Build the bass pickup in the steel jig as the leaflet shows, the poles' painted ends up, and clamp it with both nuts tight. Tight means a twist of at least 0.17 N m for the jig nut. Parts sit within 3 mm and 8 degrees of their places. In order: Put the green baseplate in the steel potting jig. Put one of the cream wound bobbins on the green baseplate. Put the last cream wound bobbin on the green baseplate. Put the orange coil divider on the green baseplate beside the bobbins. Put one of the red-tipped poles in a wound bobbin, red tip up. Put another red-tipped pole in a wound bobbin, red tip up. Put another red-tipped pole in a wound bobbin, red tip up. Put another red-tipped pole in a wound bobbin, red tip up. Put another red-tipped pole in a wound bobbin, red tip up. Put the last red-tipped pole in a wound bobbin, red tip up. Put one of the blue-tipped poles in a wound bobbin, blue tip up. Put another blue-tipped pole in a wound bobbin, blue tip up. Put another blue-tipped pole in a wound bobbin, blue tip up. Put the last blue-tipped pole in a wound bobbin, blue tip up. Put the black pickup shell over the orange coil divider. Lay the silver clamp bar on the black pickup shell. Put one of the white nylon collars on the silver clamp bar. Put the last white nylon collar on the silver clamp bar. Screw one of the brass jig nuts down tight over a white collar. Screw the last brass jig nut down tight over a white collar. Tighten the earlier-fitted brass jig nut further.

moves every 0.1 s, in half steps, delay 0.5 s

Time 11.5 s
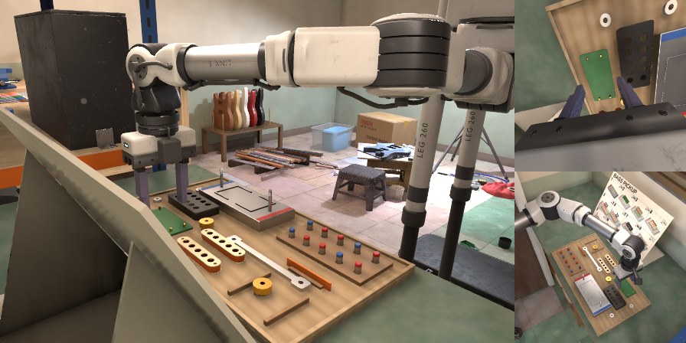C519 R459572407501600500577499564058e542505370

R500526500
R500518500
R500510500
R500506500
hold
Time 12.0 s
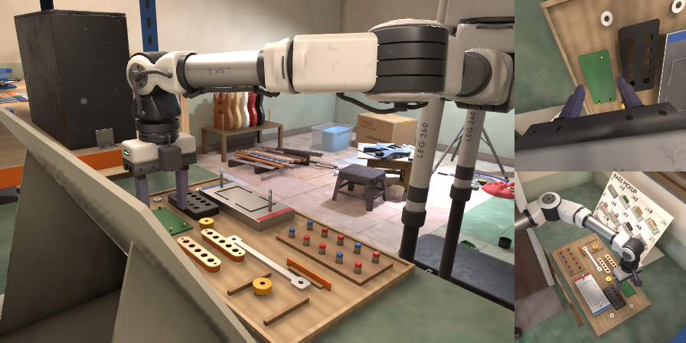C519 R459576407502600500576499565058e542507370

hold
R500500500500500500460
R500500500500500500460
R500500500500500500460
R500500500500500500460
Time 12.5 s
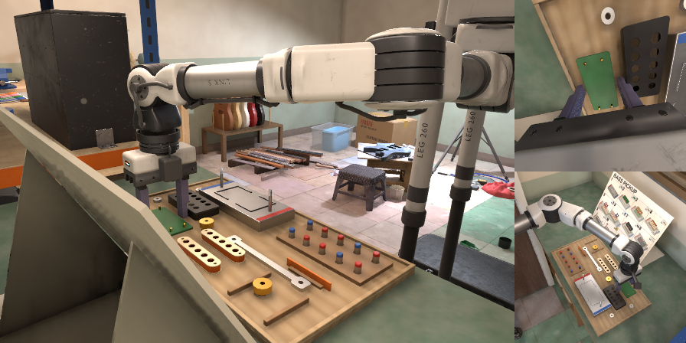C519 R459579407502600500576499565058e541509370

R500500500500500500490
R500500500500500500490
R500500500500500500490
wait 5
R500480500
R506460503
R536454516
R569460533
R590476540498500498500
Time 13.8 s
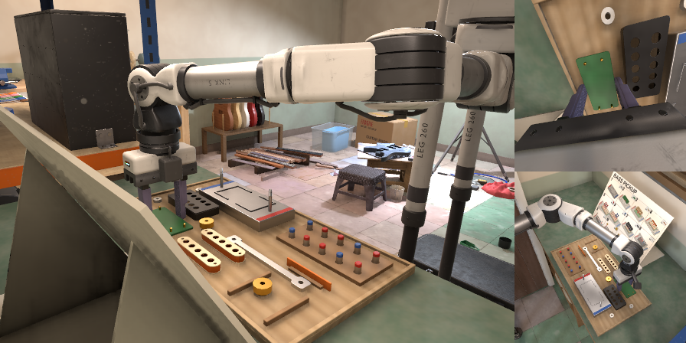C519 R459579407501600500576499565051e541509370

R598490546
R599502548
R596506545
R575510534
R549512523e517508487
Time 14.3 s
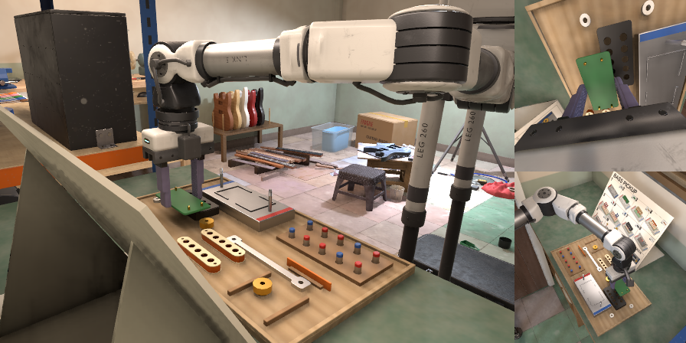C519 R468570411501600500576500565051e546503367

R524510512
hold
hold
R500500500
hold
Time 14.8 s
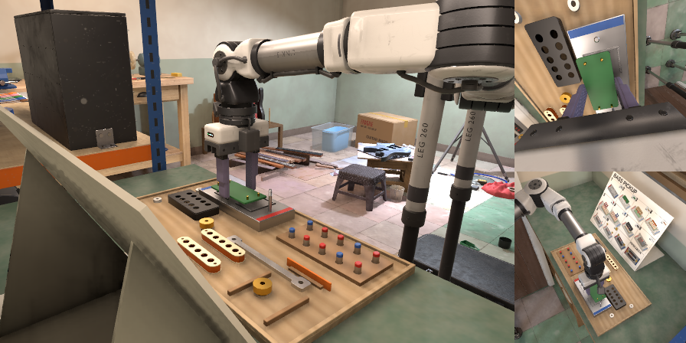C519 R491570422501600500576499564051e556499360

R500498500
R500494500
hold
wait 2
R498502502
R498506502
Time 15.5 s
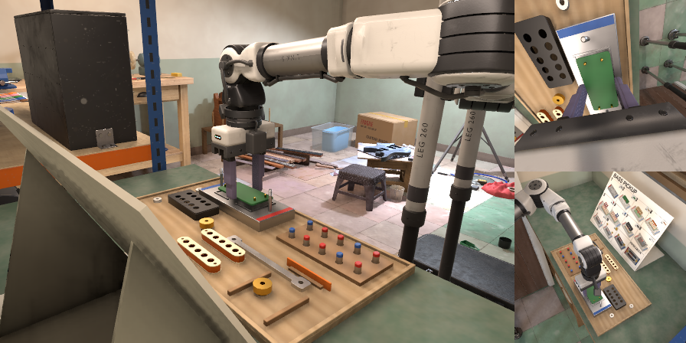C519 R493571423502600500576499565051e557500359

R498508500
R500510500
R500512500
R500510500
R500506500
hold
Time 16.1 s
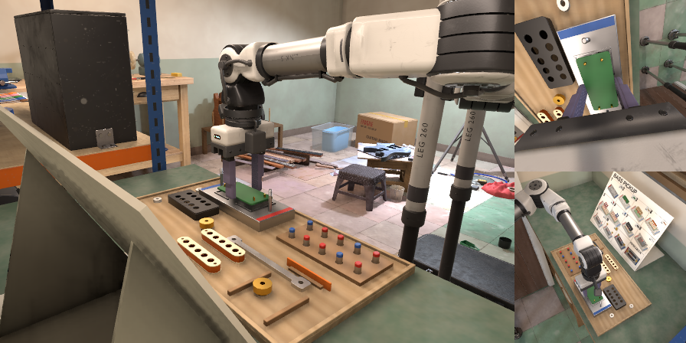C519 R493571423502600500576499565051e557500360

R500502500500500500500
hold
R500502500500500500514
R500502500500500500509
hold
hold
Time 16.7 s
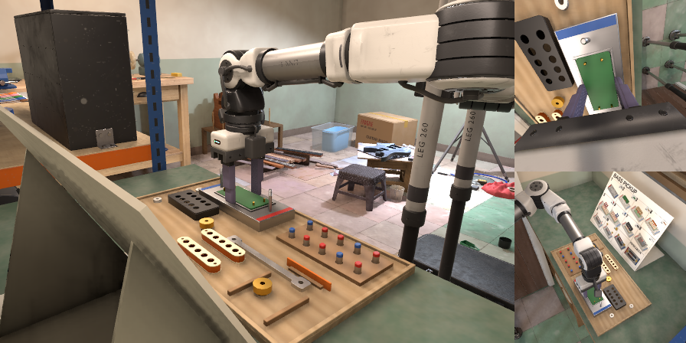C519 R492573423501600500576499565051e556501359

hold
hold
hold
hold
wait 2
R497488491
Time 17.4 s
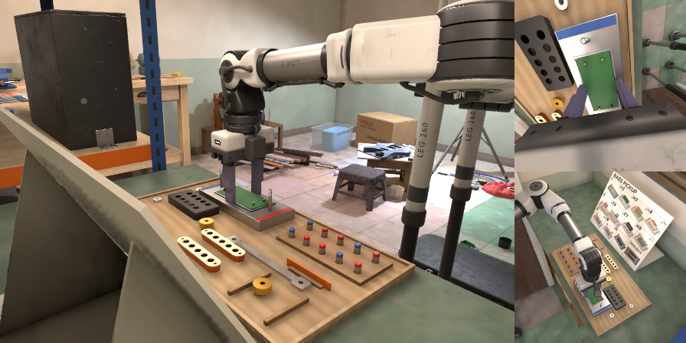C519 R493573423501600501576499564054e557502359

R494476479
R484476453
R476484427500500500468
R471492410
R470498405
R468500403
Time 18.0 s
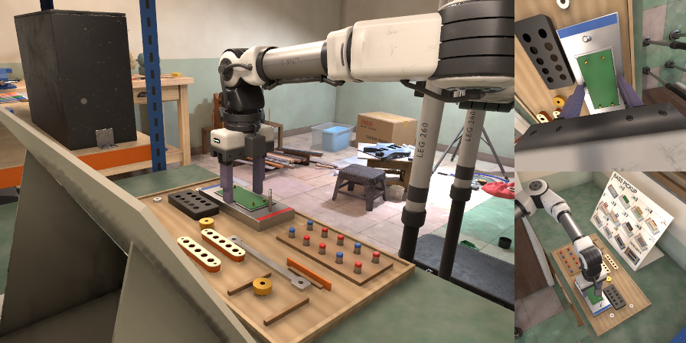C519 R492572422501600500576499565060e557501359

R468500403
R470502407498500502500
R471504414
R477508433
R486512455
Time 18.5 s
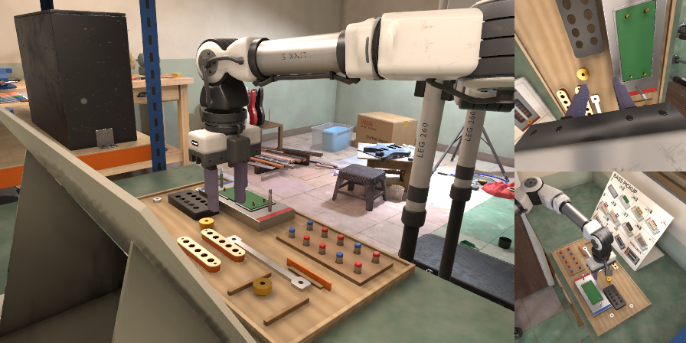C519 R485569401502600501576498565037e563501356

R494508479
R497502493
hold
R500500500
R500502500
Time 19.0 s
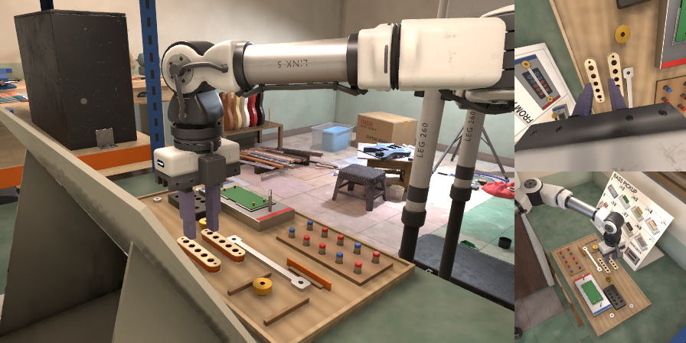C519 R478571379501600500576499565028e565503354

R500508500
R500516502
R500524502502500500500
R500530502
R500526498
R500520500
R500510500
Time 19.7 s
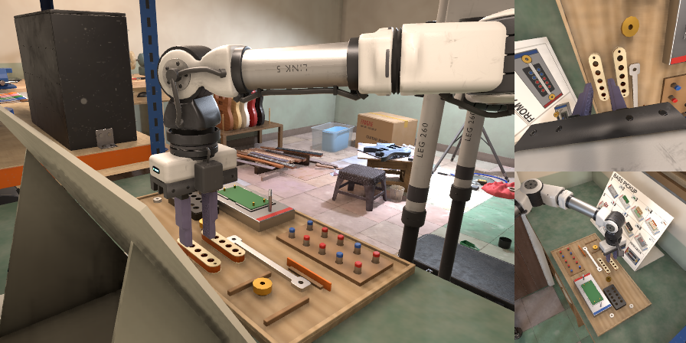C519 R478572377501600499576500565028e565504354

R500504500
hold
R500500500500500500472
hold
hold
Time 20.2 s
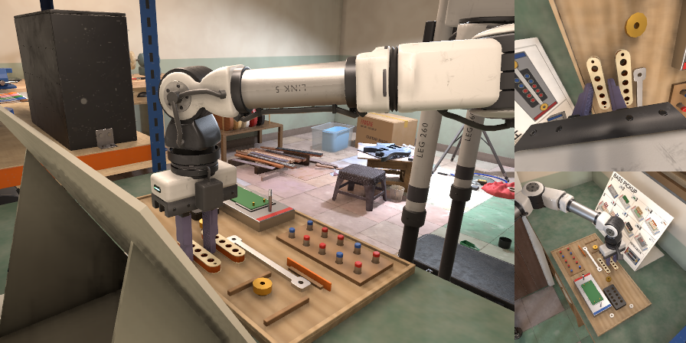C519 R478578378501600500576499565028e565508354

hold
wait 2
R500500500
hold
hold
R502480502
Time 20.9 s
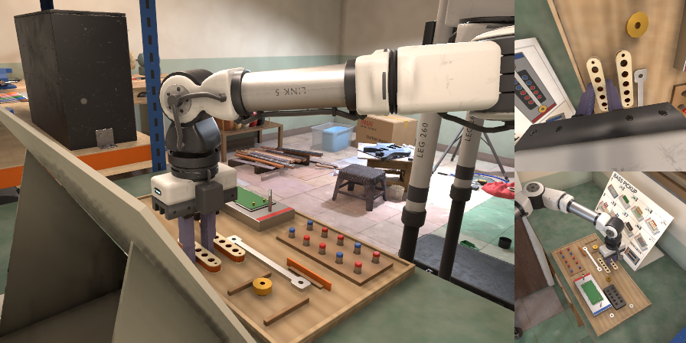C519 R478579378501600500576499564020e565508354

R504460511
R513448539
R524450569
R533466591
R537484600500500498500
R539496604
R539500604
R537502604
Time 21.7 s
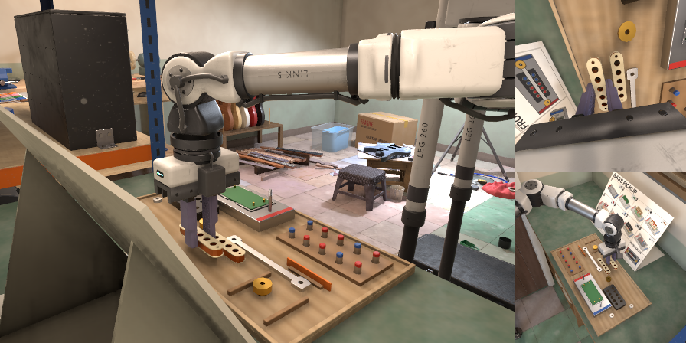C519 R479572381501600500576499565020e566504354

R536502598
R529508578
R519512552
R510508526
hold
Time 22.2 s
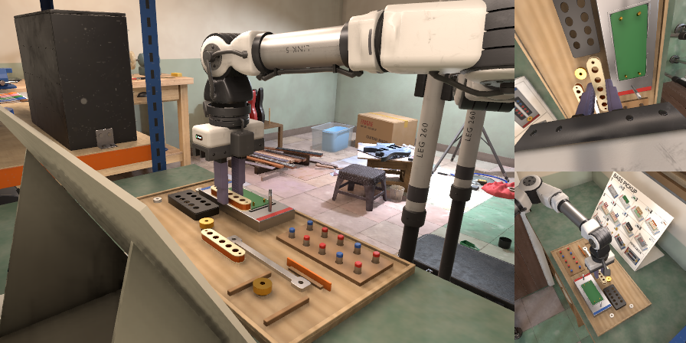C519 R488567407501600500576499565020e563499356

R500500500
hold
hold
R500502500
R500506500
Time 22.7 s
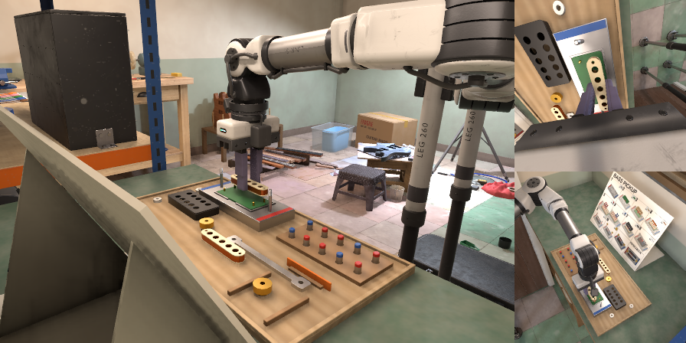C519 R495569425501600500576499565020e557498360

R500510500
R500512500
R500512500
R498512500
R498508500
hold
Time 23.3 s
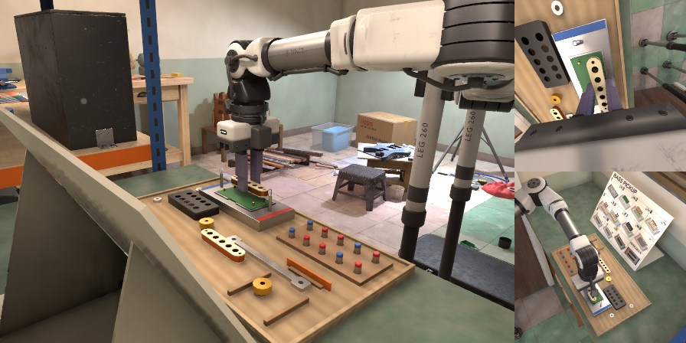C519 R495570425501600500576499565020e557498360

hold
R500502500500500500514
R500502500500500500509
hold
hold
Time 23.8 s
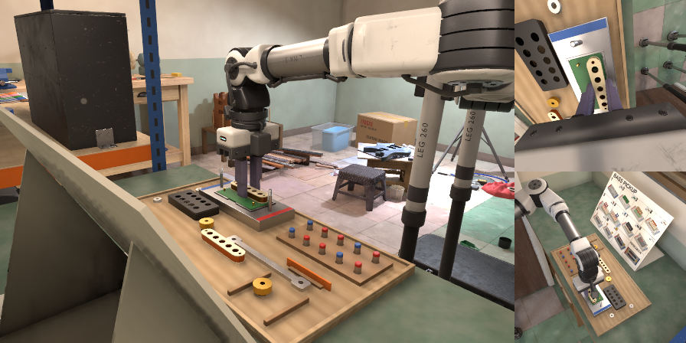C519 R495572425501600501576499565020e557500359

R500500500
hold
hold
hold
R500480498500496500540
R498464489498488500540
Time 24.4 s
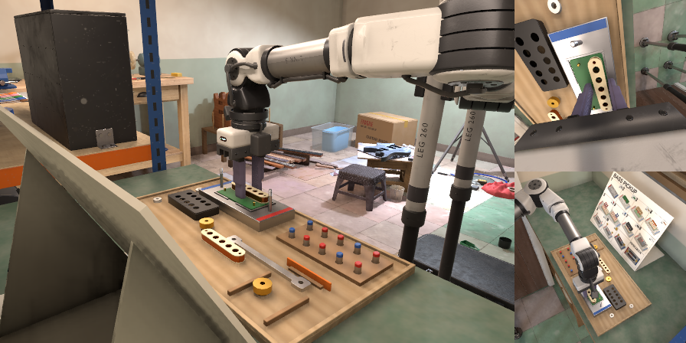C519 R495572425501600501576499565029e557500359

R491466460498456500540
R486480430500424500540e533490484
R483490414500408500540
R481498413500404500540
R481500413500402500540
R481502413498402500500
R481506413498404502500
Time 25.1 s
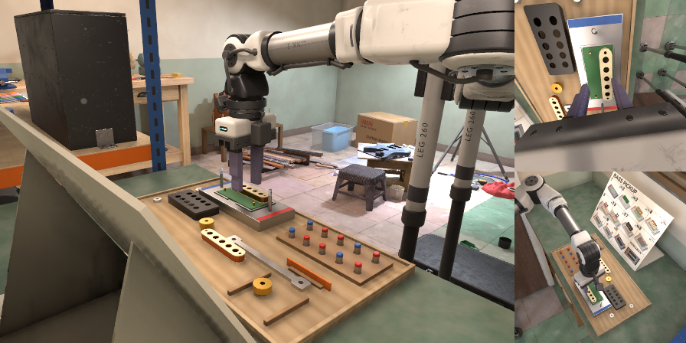C519 R493567419501600500560500580047e559496359

R482512420498410502500
R486520439500432502500
R490526462500458500500
R495520481500480500500
hold
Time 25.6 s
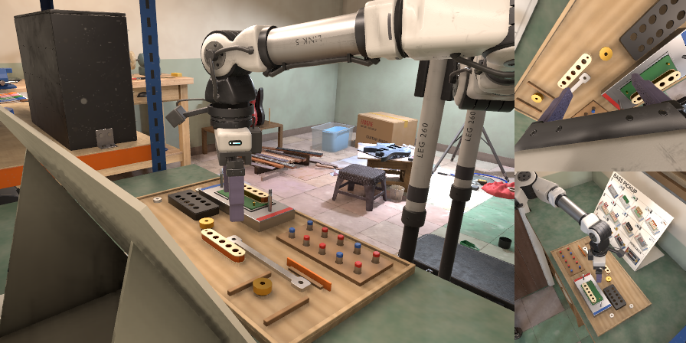C519 R488566396502600500475500597108e568494355

hold
hold
hold
R500508502
R500516502
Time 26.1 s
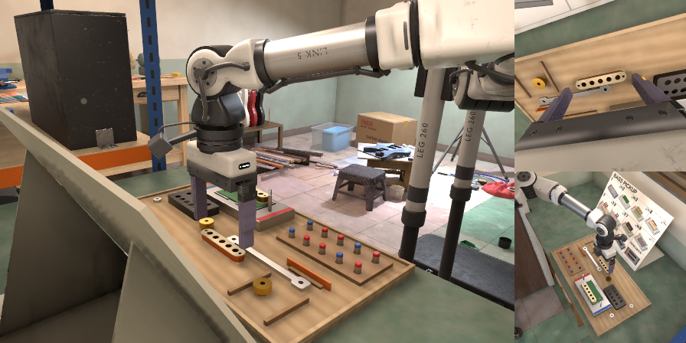C519 R486571384501600501435500576108e570495354

R500520500
R500520500
R500518500
R500514500
R500508500
R500504500
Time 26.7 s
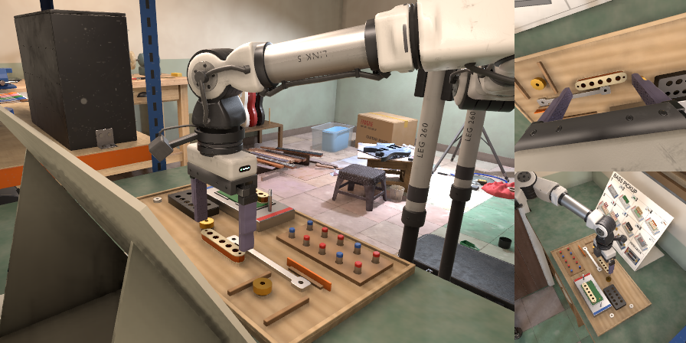C519 R486573384501600500436501576108e570496354

hold
R500502500500500500460
R500500500500500500460
R500500500500500500460
hold
